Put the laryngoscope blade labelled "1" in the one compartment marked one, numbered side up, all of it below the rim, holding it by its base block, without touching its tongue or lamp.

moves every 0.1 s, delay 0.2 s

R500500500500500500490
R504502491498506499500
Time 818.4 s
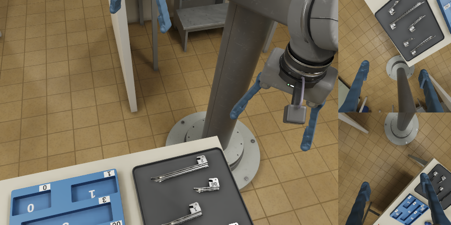C554 R480611401500600500587500451124e425567460 L545621331500600500413500549124e628567330

R509506477495514498473
R516511459491525495500
R522517443488535492482
R526522432487543489500e515547461
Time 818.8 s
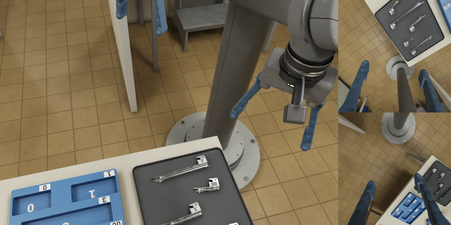C554 R481612397501600497583498444097e425568459 L545621331500600500413500549124e628567330

R529526425486548486479
R531530421486550482500
R531533421485550480479
R531537422486550477500
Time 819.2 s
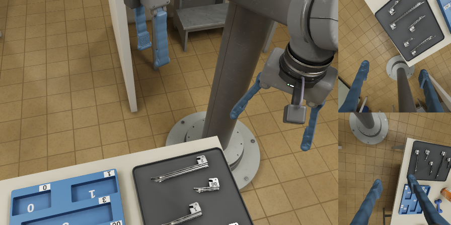C554 R489619376508598482548480414061e430581447 L545621331500600500413500549124e628567330

R530540423487549475490e529562478
R529543425488548472500e529558483
R528546427489547470500e527551488
R528550430490545467500e529552492
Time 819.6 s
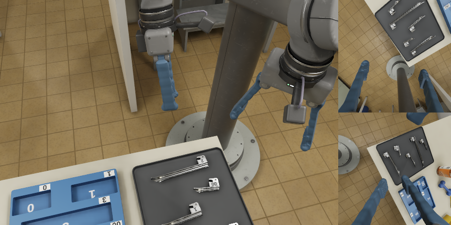C554 R499631351516591462490463408035e438601436 L545621331500600500413500549124e628567330

R527553432491544465500e532555495
R525555437492541464500e535557499
R523555443493537464500e542562503
R519551453493531467500e544561507
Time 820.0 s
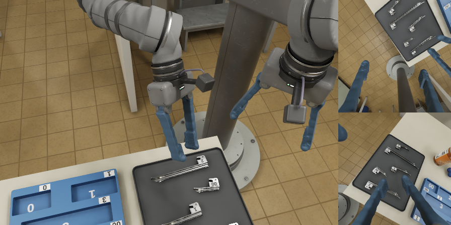C554 R508646328523580444435470430035e448616432 L545621331500600500413500549124e628567330

R514544464495525472500
R508532476496518480500
R504519487
hold
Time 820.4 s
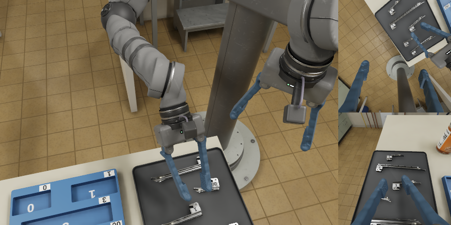C554 R514662313528568432409495458035e461634432 L545621331500600500413500549124e628567330

hold
hold
hold
R499512500
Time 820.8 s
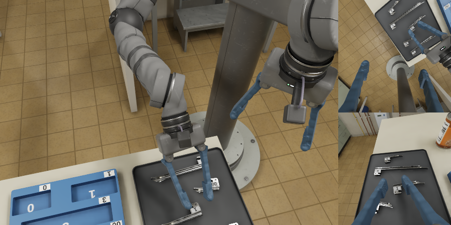C554 R514665311528565429407500464035e466640433 L545621331500600500413500549124e628567330

R498524501
R498532501
R499531500
R500524500
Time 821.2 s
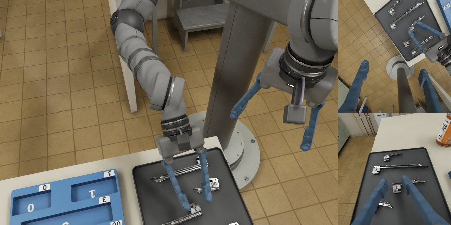C554 R514670311528565429407500464035e467641434 L545621331500600500413500549124e628567330

R500517500
R500510500
hold
hold
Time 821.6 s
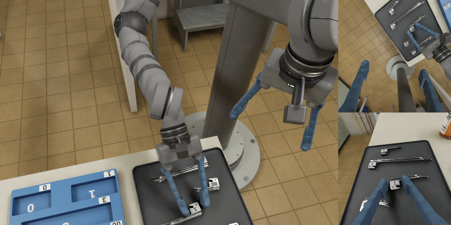C554 R514677311528564429407500464035e469644436 L545621331500600500413500549124e628567330

R501500500500500500478
hold
hold
R500500500
hold
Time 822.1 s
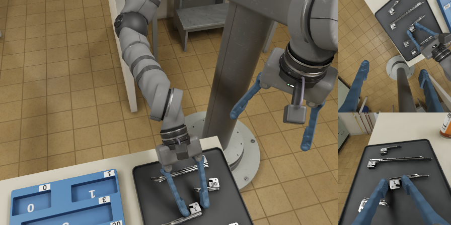C554 R514678311528564429407500464030e469645436 L545621331500600500413500549124e628567330

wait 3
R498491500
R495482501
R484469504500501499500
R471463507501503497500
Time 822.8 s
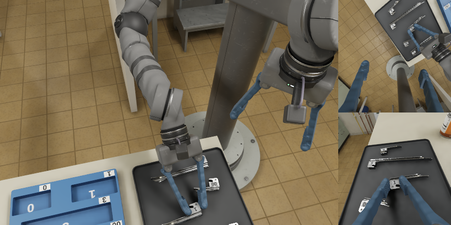C554 R514678311528565429407500464024e469645436 L545621331500600500413500549124e628567330

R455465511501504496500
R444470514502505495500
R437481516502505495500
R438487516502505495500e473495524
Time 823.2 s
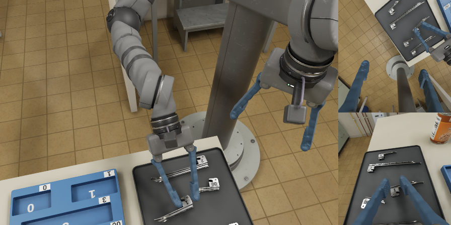C554 R506667313527564428406502466023e462641437 L545621331500600500413500549124e628567330

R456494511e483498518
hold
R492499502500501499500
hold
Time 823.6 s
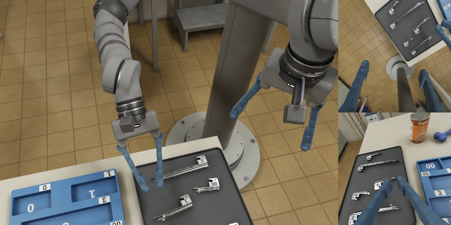C554 R487662318527564428404508471013e453638444 L545621331500600500413500549124e628567330

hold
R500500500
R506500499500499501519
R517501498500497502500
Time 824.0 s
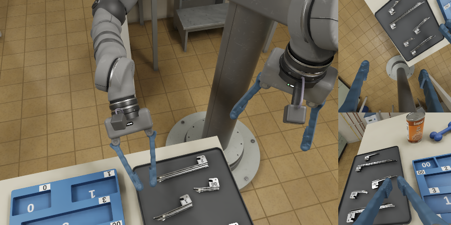C554 R485662318527564428404509472013e452638445 L545621331500600500413500549124e628567330

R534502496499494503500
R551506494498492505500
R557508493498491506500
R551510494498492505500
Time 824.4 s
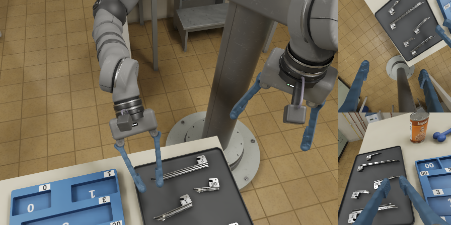C554 R489662318528564428405507470032e454638444 L545621331500600500413500549124e628567330

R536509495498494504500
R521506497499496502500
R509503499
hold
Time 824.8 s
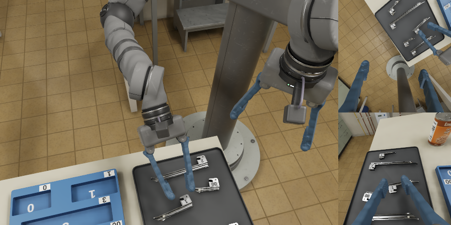C554 R506665316530564430408501461032e459640439 L545621331500600500413500549124e628567330

hold
hold
R500511502
R500523503
R501531503
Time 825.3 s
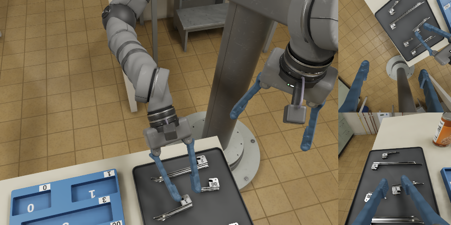C554 R508665315531564430409500459032e460640438 L545621331500600500413500549124e628567330

R501530501
R501523500
R500517500
R500510500
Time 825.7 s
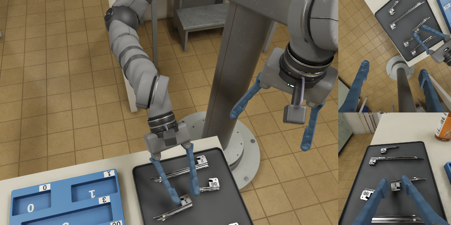C554 R508673316531564430409500459032e462643440 L545621331500600500413500549124e628567330

R500505500
hold
R500501500500500500481
hold
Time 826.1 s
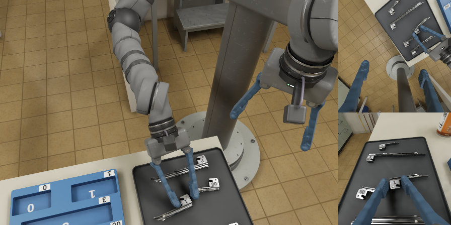C554 R508678316531564430409500459032e463645441 L545621331500600500413500549124e628567330

hold
hold
hold
hold
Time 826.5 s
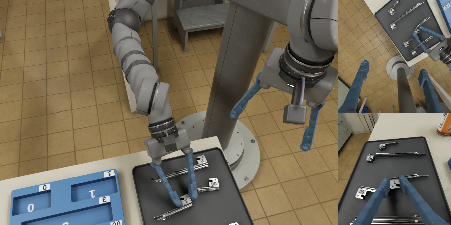C554 R508678316531564430409500459024e463645441 L545621331500600500413500549124e628567330

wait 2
R498491500
R494480501
R481466503501502498500
R466459506502505496500e477486506
R450462510502507495500
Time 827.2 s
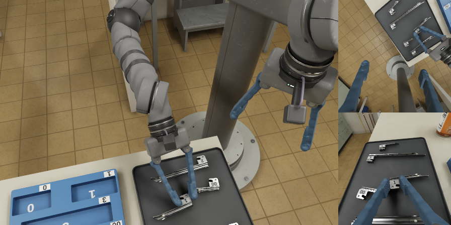C554 R508676316531564430409500459023e463644441 L545621331500600500413500549124e628567330

R438471512502508494500
R432482513502508494500
R428492513502508494500
R428501514502509494500
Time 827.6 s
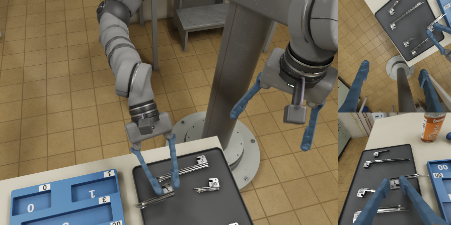C554 R494664319529564429406505466023e455639444 L545621331500600500413500549124e628567330

R430509514501509494500
R442514511501507495500
R456516508501506497500
R475512505
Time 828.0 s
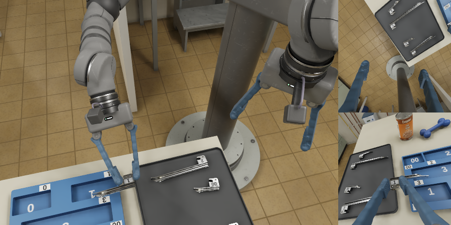C554 R472663323527564428404512475023e447637452 L545621331500600500413500549124e628567330

R488507503
R496503501500501500500
R498501500
hold
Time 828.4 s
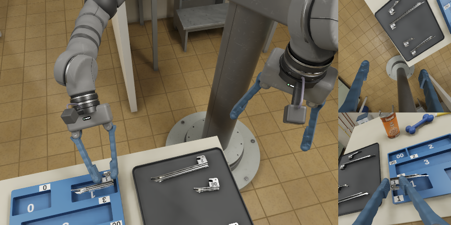C554 R461667325525564427403515479023e445638455 L545621331500600500413500549124e628567330

hold
R501505500
R501511501
R501517501
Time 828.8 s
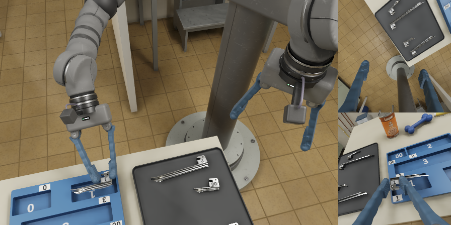C554 R460667325525564427403515480023e445638455 L545621331500600500413500549124e628567330

R500519501
R500516500
R500512500e506506500
R500506500e504504499
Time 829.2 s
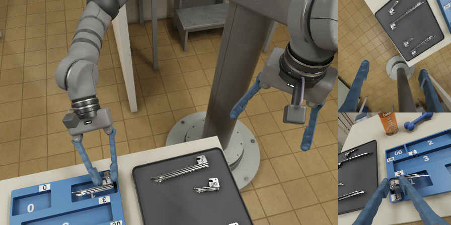C554 R460672325525564427403515480023e446639456 L545621331500600500413500549124e628567330

Re503503499
hold
hold
hold
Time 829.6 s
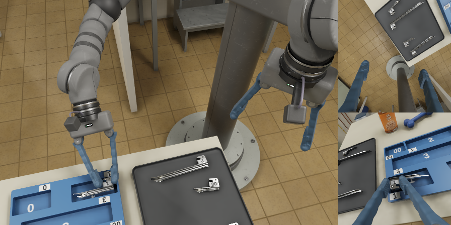C554 R460674325525564427403515480023e448641456 L545621331500600500413500549124e628567330

R500500500500500500510
R500500500500500500506
hold
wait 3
R500497500
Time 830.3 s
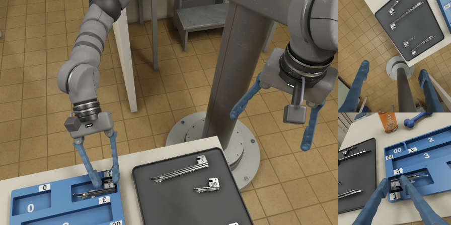C554 R460675325525564427403515480030e448641456 L545621331500600500413500549124e628567330

R500490501
R499478503500500500538
R498464506
R495453511500499500540
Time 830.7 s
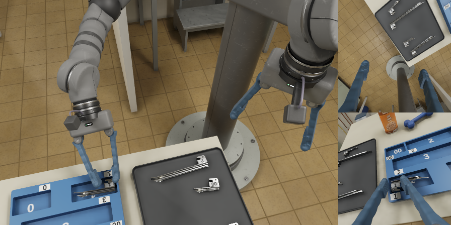C554 R460673325525564427403515480030e447641456 L545621331500600500413500549124e628567330

R493446517501499500540
R492449521501499500540
R493456521500500500540
R495470517500500499536
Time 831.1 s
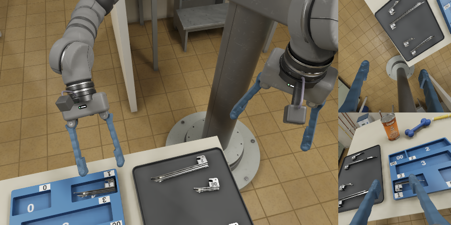C554 R459658329525564427403515480077e442636458 L545621331500600500413500549124e628567330

R497483510
hold
hold
hold
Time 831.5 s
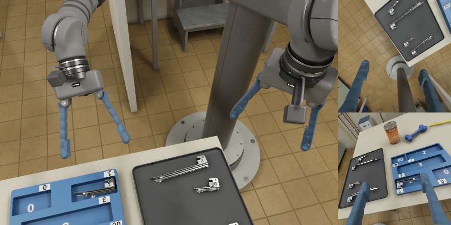C554 R457649334525564427403516480124e437631462 L545621331500600500413500549124e628567330

hold
hold
hold
hold
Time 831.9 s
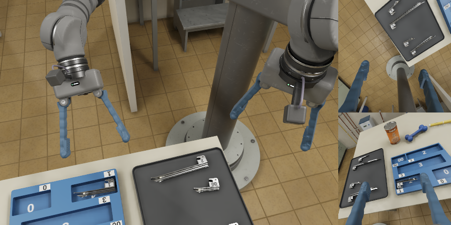C554 R457648334526564427403516480124e437631462 L545621331500600500413500549124e628567330

hold
hold
hold
hold
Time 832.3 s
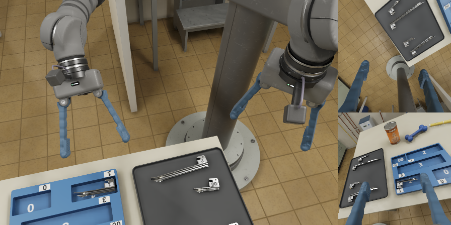C554 R457648334526564427403516480124e437631462 L545621331500600500413500549124e628567330

done
